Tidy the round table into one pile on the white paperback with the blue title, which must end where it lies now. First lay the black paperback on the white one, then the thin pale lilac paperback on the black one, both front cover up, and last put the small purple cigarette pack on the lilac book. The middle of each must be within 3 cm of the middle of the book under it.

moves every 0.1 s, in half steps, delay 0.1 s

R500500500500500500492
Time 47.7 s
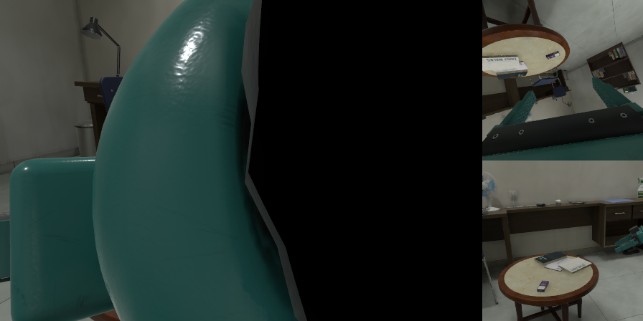C517 R483524296451551571415491448110e567497263

R501498508498504502500
R503494520493508508468
R507486541485516515500
R514480565474524522470
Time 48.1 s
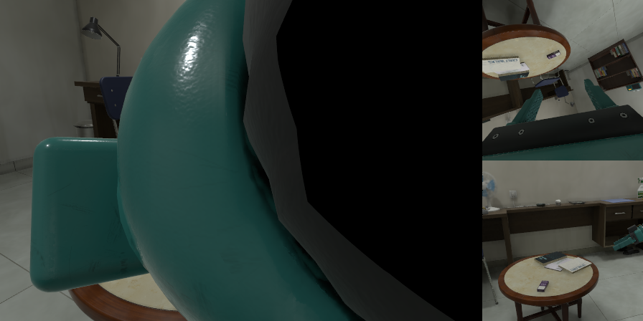C517 R484523300453552571413483455078e568496263

R516476583468530528500
R518472591468532530470
R520470594468534532500
R519472596466536532480e483492513
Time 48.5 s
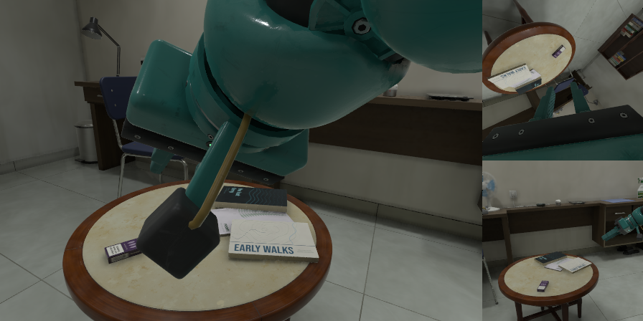C517 R487518317457558569411459479028e568495266

R517470595468536532500e471490516
R518470593468536530489e464484524
R520472592468538530500
R518470591470540530500
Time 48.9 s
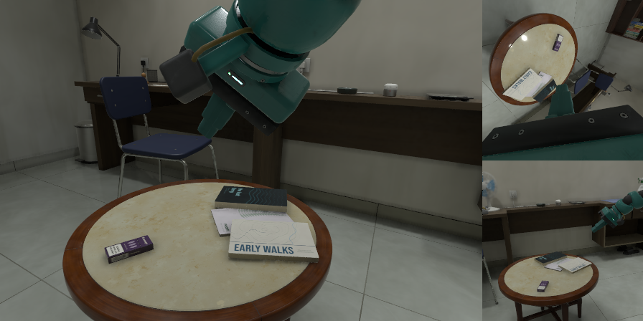C517 R492512338460565564423438515000e563492270

R520470592470540528500
R520472592470540526500
R520470592470542526500
R518468591470542528500
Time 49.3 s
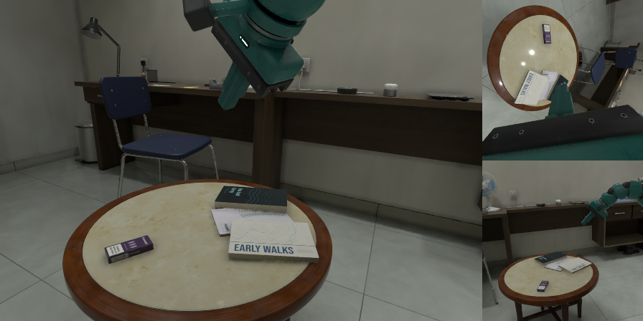C517 R496506358464572560447432550000e553486281

R518468591472544526500
R518468589472544524500
R520468588472544524500
R520468592472546524500
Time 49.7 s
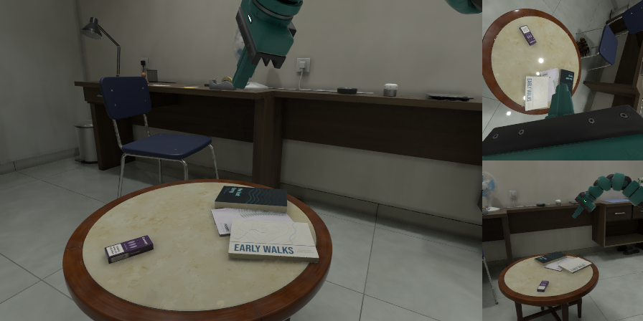C517 R501499381469578554486439578000e543474302

R520468592474548522500
R520468590474548522500
R520466590474548522500
R518466589474548522500
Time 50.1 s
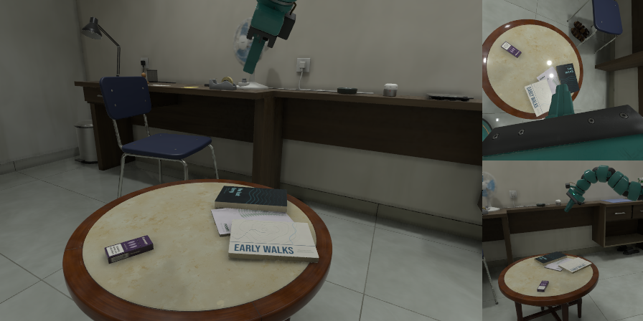C517 R505493401473583549525457587000e542460322

R518470585477546520500
R517472579477544518500
R514476563481536515500
R511480543487526511500
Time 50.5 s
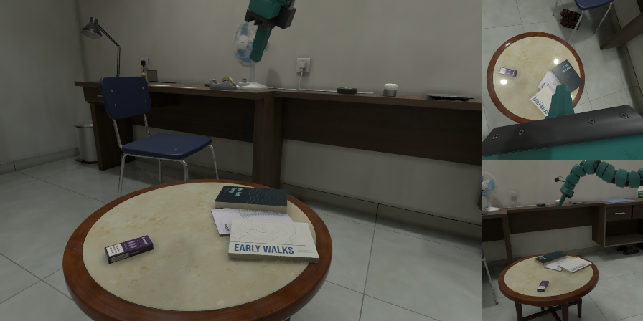C517 R509488418476587544554474580000e545447338

R504488522493514508500
hold
R498496500
R498496498
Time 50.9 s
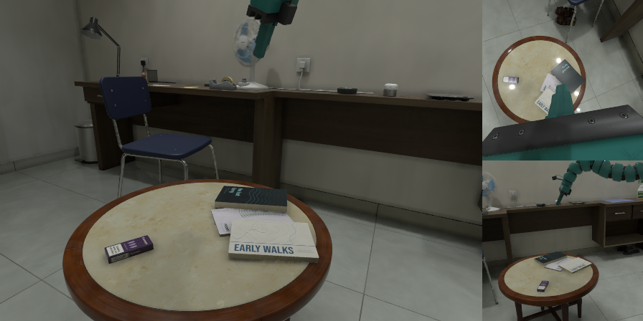C517 R510486422476588541562481576000e548440346

hold
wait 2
R494496496
hold
hold
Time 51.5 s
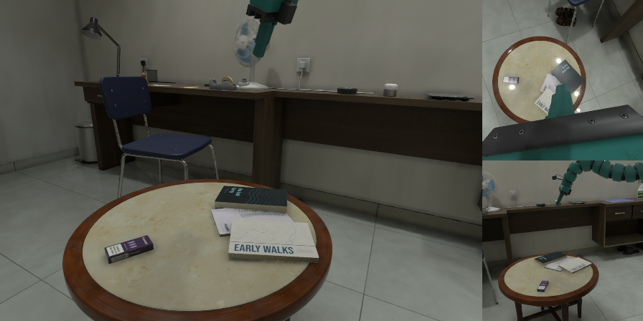C517 R510486422476588541561481576000e548440345

hold
R498498498
R498502498e502500502
R498508498e502508502
R500516498e502518502
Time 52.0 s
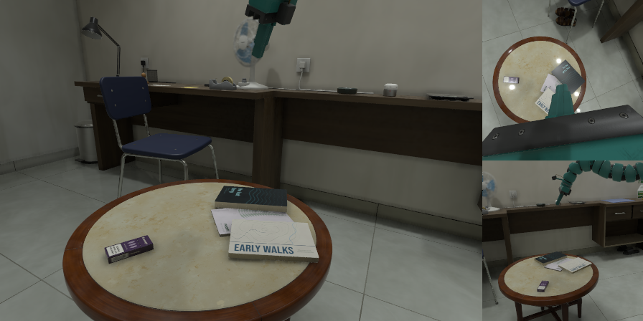C517 R509487422476588542561481576000e548441345

R500524498e502524502
R498530498e500530502
R498536498e500536502
R498542498e500540502
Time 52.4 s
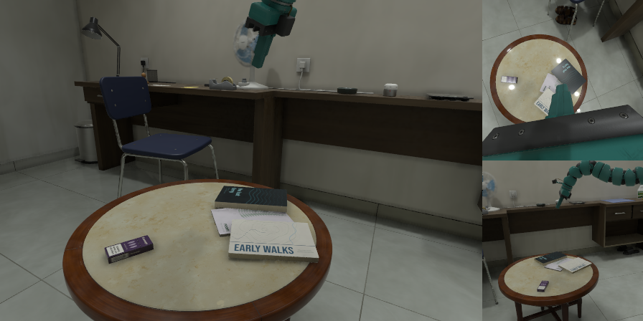C517 R509494422476588541561481577000e548447345

R500546498e502542502
R500546498e502544502
R500544498e502544502
R500542498e500544502
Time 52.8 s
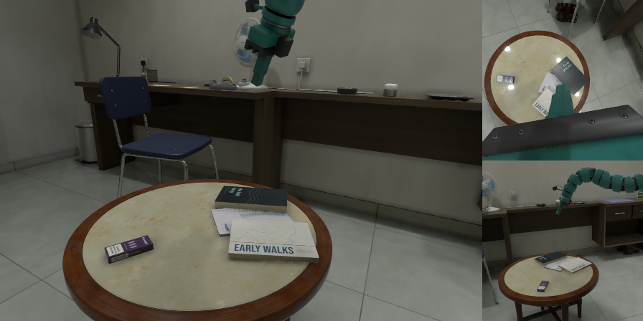C517 R509504422476588542561481576000e548457345

R500538498e500538502
R498530498e500530502
R496528496e500530502
R498536496e502536500
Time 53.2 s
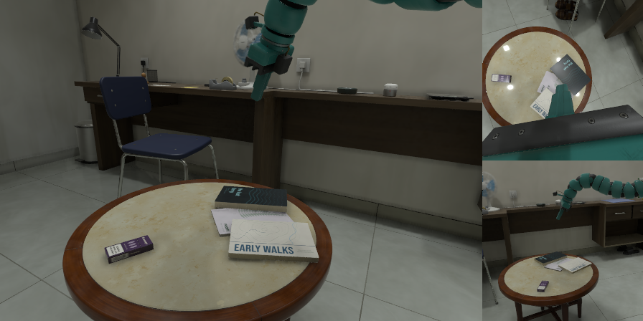C517 R509512422476588542561481576000e548465345

R500538498e502538502
R500536500e500538504
R498534498e500536502
R500536498e502536502
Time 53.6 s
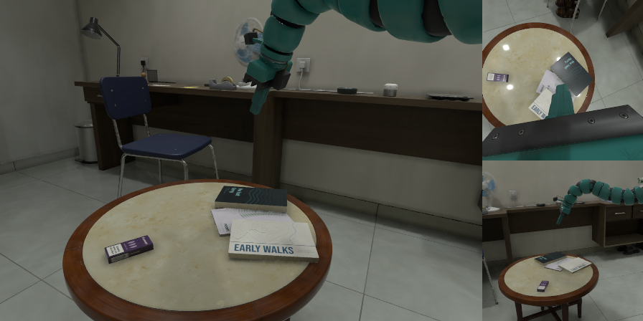C517 R509521422476588542561481576000e548473345

R500538498e502538502
R500538498e500540502
R498534498e500536502
R498536498e500536502
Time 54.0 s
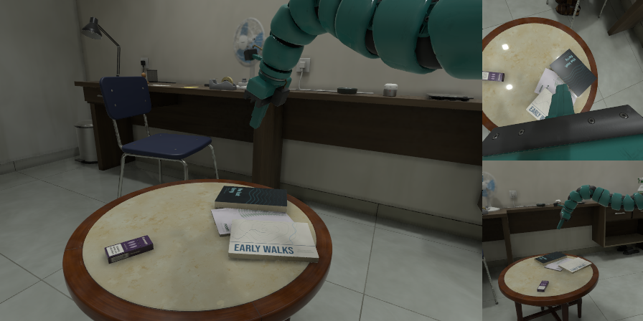C517 R509529422476588541561481577000e548482345

R500536498e502536502
R500536498e502536504
R500540500e502540502
R498540498e500542502
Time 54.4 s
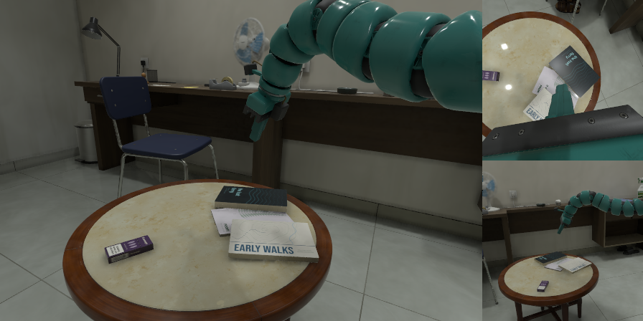C517 R510536422476588542562481576000e548488345

R498538498e500540502
R498540498e500540502
R498538498e500540502
R500540498e500542502
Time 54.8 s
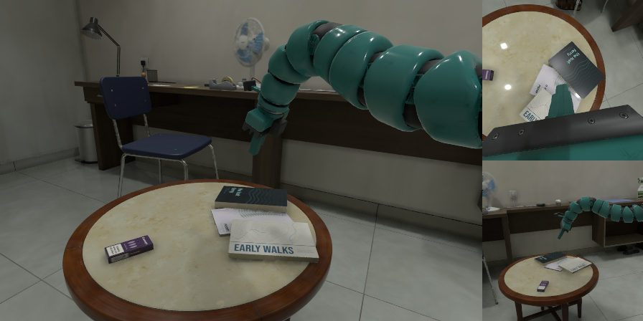C517 R509546422476588541561481576000e548497345

R500538498e500540502
R498536498e500536502
R500534498e502536502
R500538500e502540502
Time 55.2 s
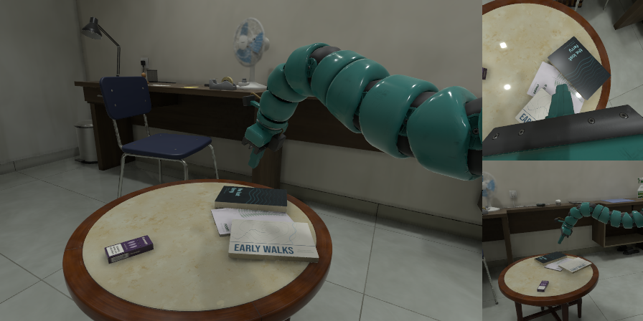C517 R510555422476588542561481576000e548508345

R500542500e500544502
R498538498e500538502
R500534498e502534502
R498534498e500536502
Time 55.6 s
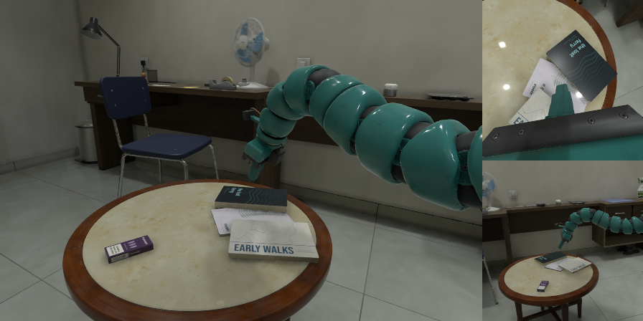C517 R510563422476588542561481576000e548516345

R498536498e500538502
R498540498e500542502
R502542500e502544502
R498538498e500540502
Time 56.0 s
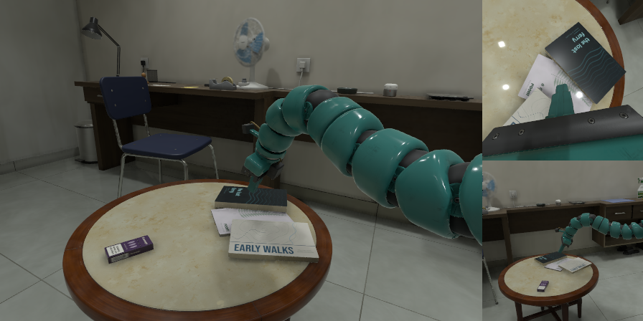C517 R509571422476588541561481576000e548523345

R500532498e500536502
R500524498e500532502
R498518500e500522502
R500510500e502512502
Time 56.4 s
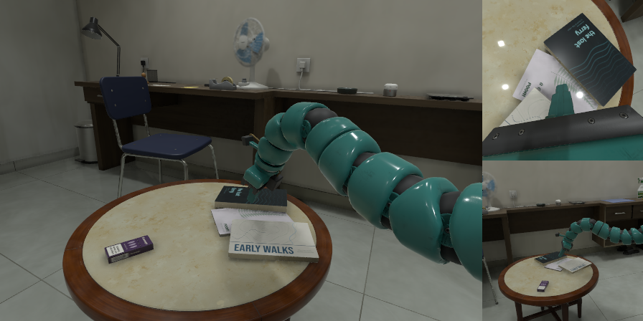C517 R509579422476588541561481577000e548532345

Re500506502
hold
hold
R500500500
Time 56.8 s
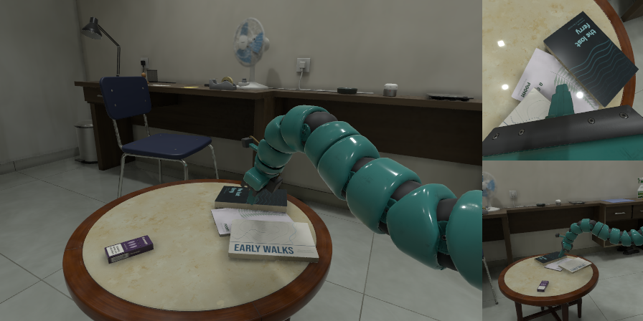C517 R510579422476588541561481577000e548533346

hold
hold
R500504498
R500512498
R498524500
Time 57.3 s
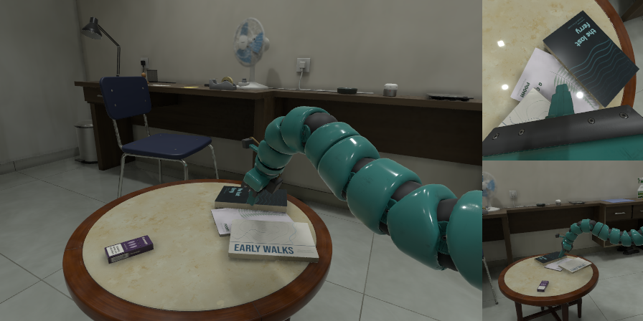C517 R510580422476588542561481576000e548533345

R498532500
R500536498
R500532496
R498524498
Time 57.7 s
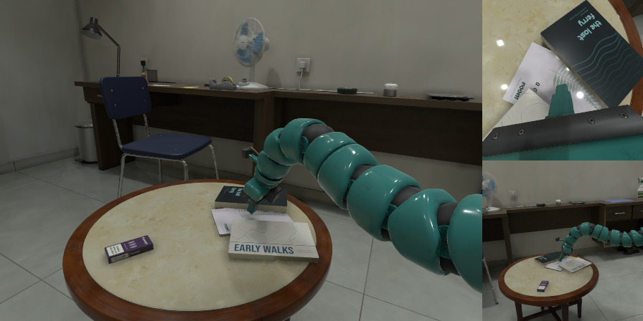C517 R510587422476588541561481576000e548536345

R498514498
R498506498
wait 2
R500502498
R500504498
R500506498
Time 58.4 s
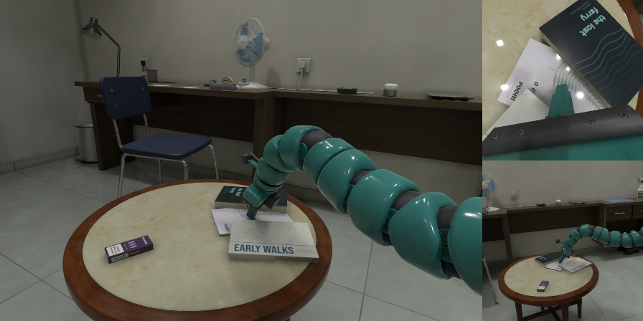C517 R509590422476588542561480576000e549538345

hold
R498508500
R496508502500502500500
R491508507504502502500
R485506517506500504500
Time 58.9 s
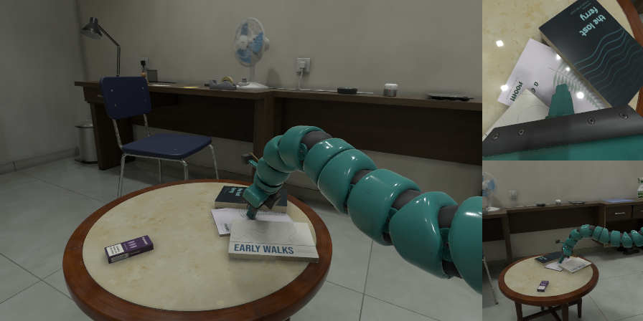C517 R509590422476587542562480576000e549538345

R478506525508500505500
R472504532510500505500
R472504530512500507500
R472502528512500507500
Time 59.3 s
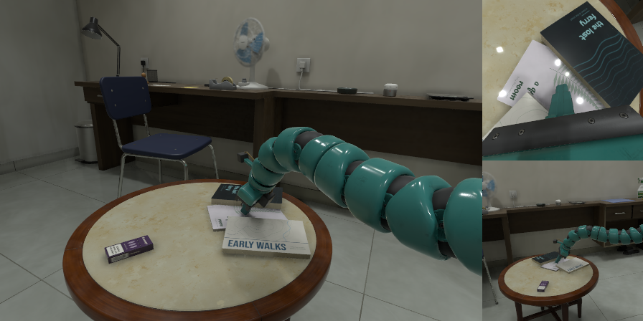C517 R504589429473583548563478575000e548534349

R476502526510500507500
R480500523508500505500
R487500515506500502500
R489502509504500502500
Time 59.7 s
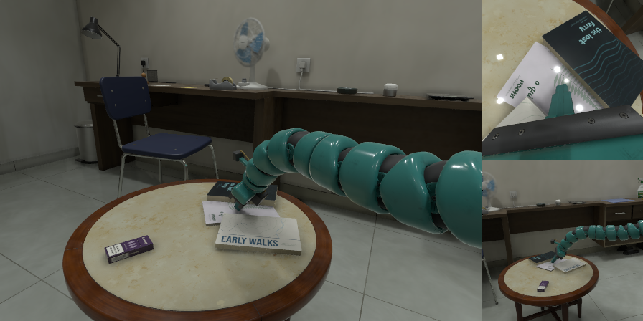C517 R500589434470579553563475573000e546529352

R494502506
R498504502502500500500
hold
hold
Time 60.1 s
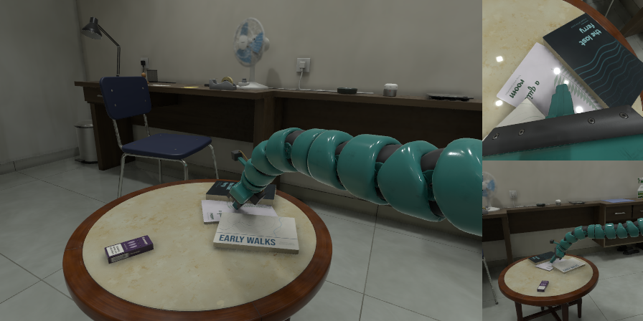C517 R499589435469579553564475573000e546528352

R500488496500502502500
R500476494498504502500
R503454488496510504500
R507440482491516507500
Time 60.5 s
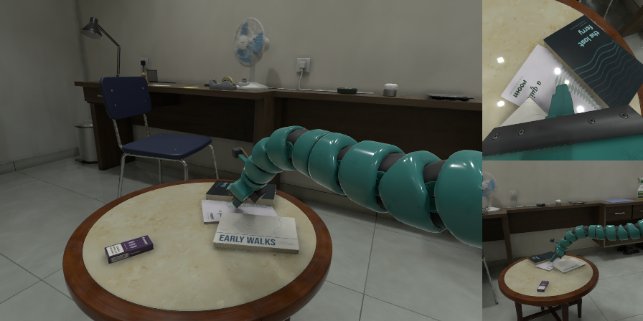C517 R499586434470579553565477572000e546530351

R514450469485524511500
R519468457481532515500
R524484446477542516500
R526498440473546516500
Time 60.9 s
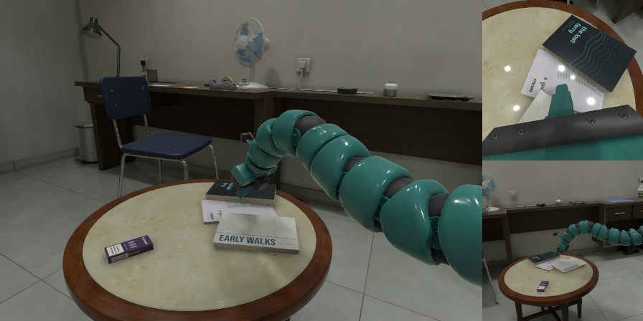C517 R503577426472582550580491559000e545533346

R526502438473548518500
R526506436473548518500
R526508440475546516500
R522512445477540514500
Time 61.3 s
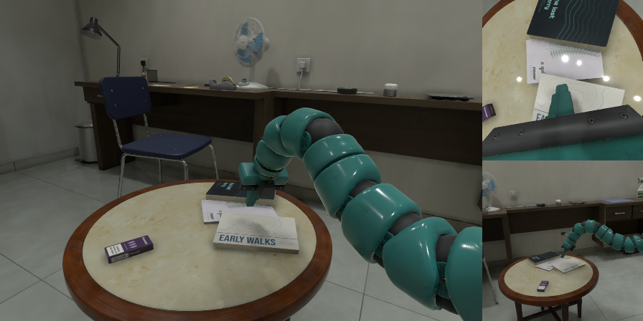C517 R509577411476588542596515524000e544540336

R517524457481530511500
R512534467486520505500
R507536478492512503500
R505534484496506502500
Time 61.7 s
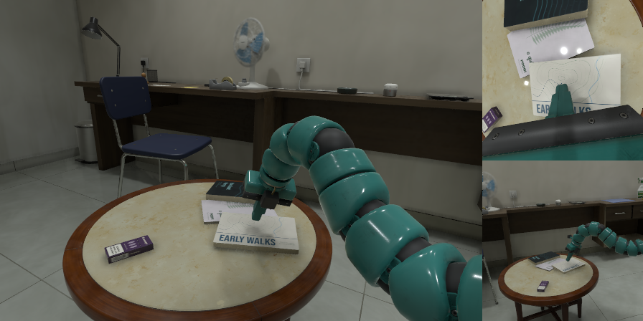C517 R512583404477590537597522506000e545545332

R503526490
R500516494
R500506498
hold
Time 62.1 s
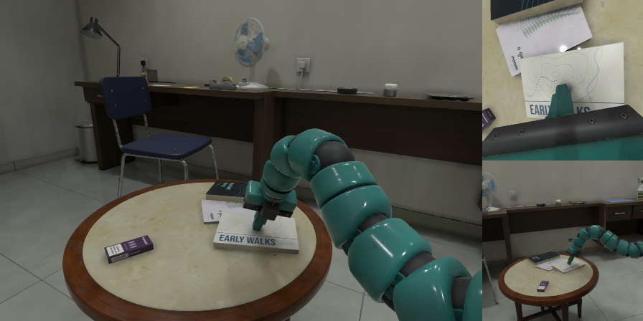C517 R512587403477590537597522505000e545547331

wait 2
R500506498
R502508496
R504508494
R511510489498498498500
R517512481496496498500
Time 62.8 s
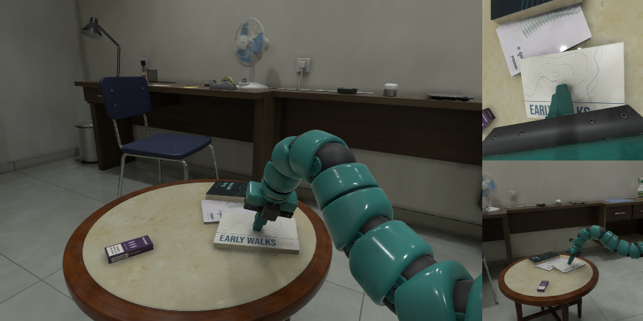C517 R513588402477590537597523506000e546548330

R524512476496494498500
R528512472496492496500
R528514472496490496500
R524514476496492496500
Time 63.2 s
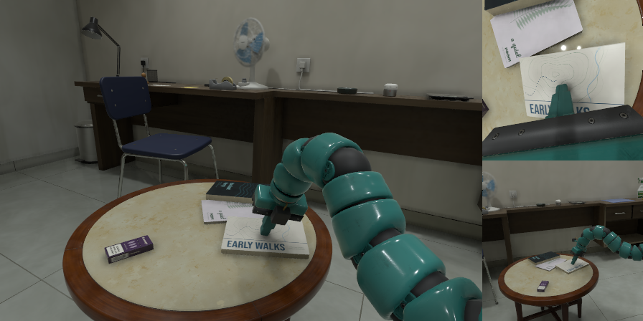C517 R518588397476591534597522510000e548550327

R517508483496496498500
R511508489496496498500
R509508493
hold
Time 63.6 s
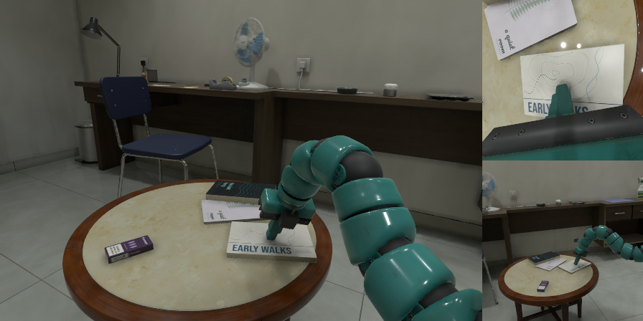C517 R520589395475591532597521514000e550552326

hold
R500490504500504500500
R499476512500510504500
R494452526501518510500
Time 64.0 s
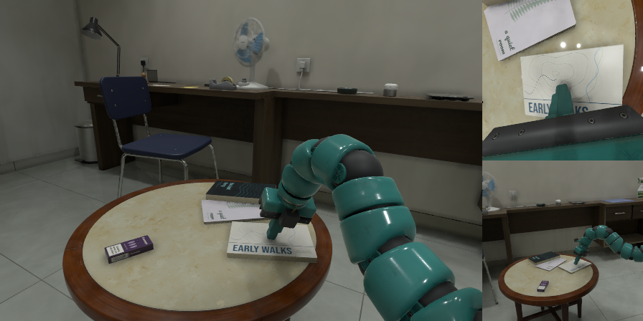C517 R520587395475591533597522512000e550552326

R489434541501524514500
R484426559503528520500
R481428569502532524500
R481426575502534526500
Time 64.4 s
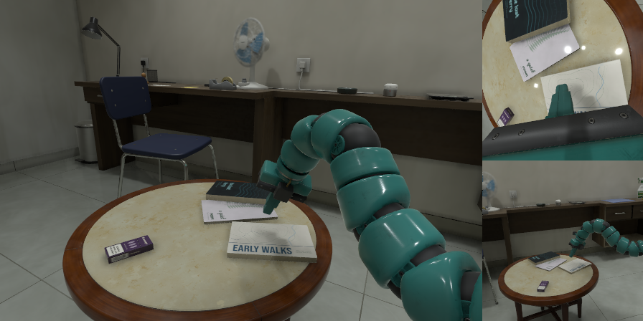C517 R518572408471587540593536491000e550540335

R479426575502536528500
R481426577504536528500
R481428577504534528500
R481424579506536530500
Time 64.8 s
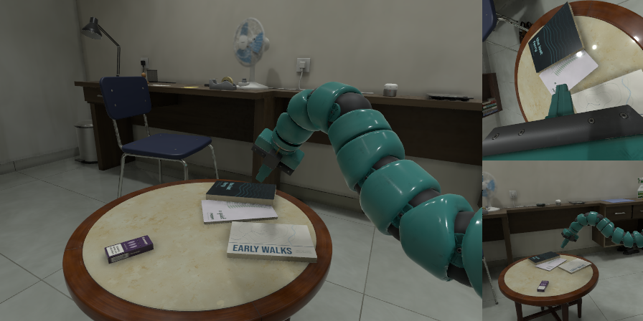C517 R514559423466581548581551471000e552531343

R481426577504536530500
R481426575504534528500
R483426575504534528500
R483430573504534528500
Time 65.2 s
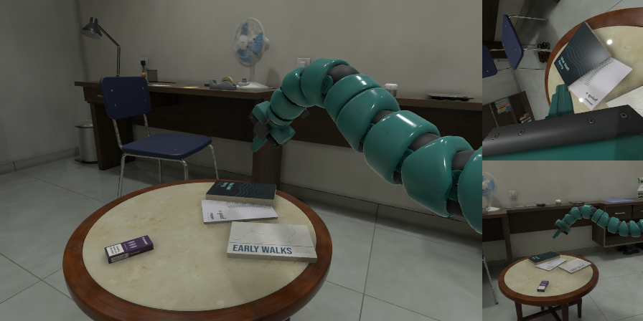C517 R510543442464572560556567452000e555512355

R483434567504532526500
R489448549505524520500
R492464528503514512500e487464511
R497484512502508506500
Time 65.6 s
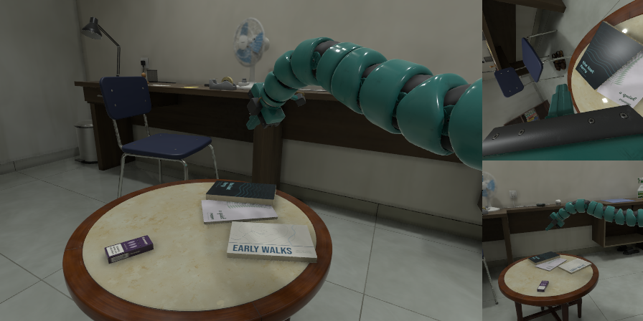C517 R508533452466566567538575445000e554500359

hold
hold
hold
hold
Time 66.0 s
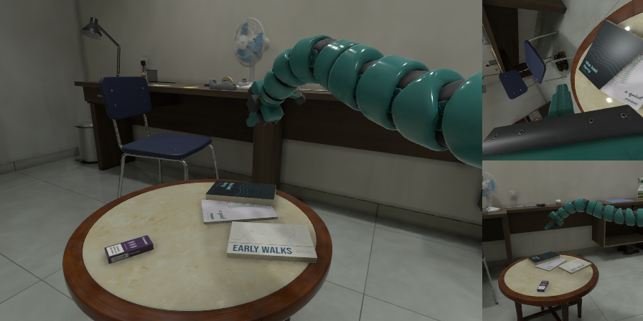C517 R508532453466565568535576445000e553499360

R500502498
R500514498e502512502
R498526498e502522502
R498536500e500534502
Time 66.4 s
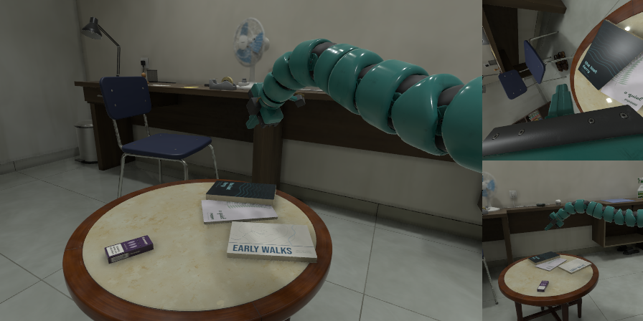C517 R507534453466565568535576445000e553500360

R500544500e500544502
R500554498e500552502
R500552498e500548500
R498544498e500542502
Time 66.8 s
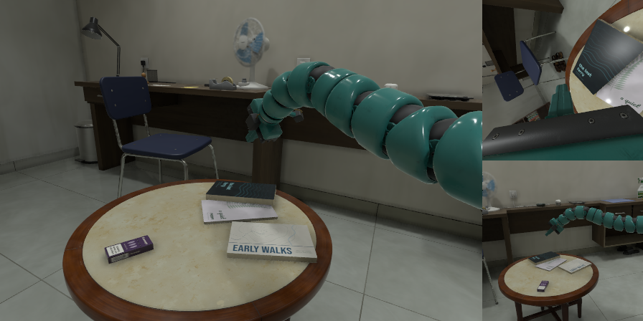C517 R508545454466565568535576445000e553510360

R498542498e500542502
R500542498e500542502
R500536498e502536502
R498534498e500536502
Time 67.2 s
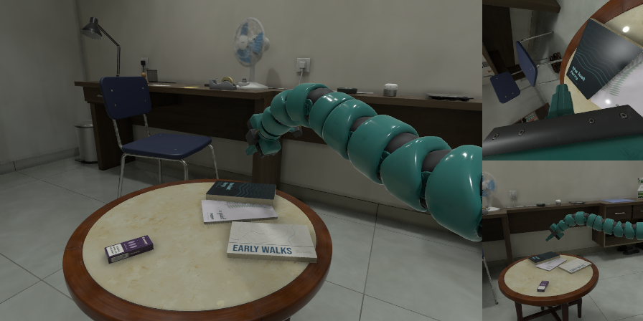C517 R508555454466565568535576445000e553522360

R498542498e500542502
R500544498e502542502
R500540498e502540502
R500540498e500540500
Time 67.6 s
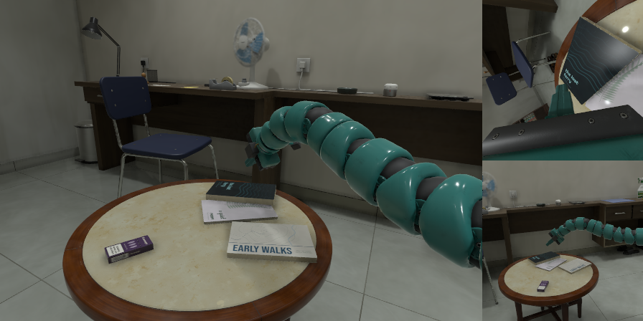C517 R507564453466565568535576445000e553529360

R500544498e500544500
R500542500e500542502
R500542500e500542502
R498538498e500538502
